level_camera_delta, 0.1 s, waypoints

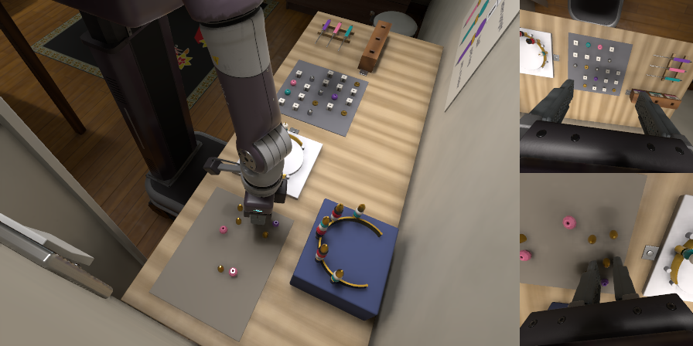R 13 583 278, -1 100 0, 10 0 99, 23. L 157 337 706, 0 100 0, 45 0 90, 94. Base. Camera 1398, 2 84 54, 100 -3 0

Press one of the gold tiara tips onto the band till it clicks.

R500517500500499500500 L500500500500500500500 B500500500
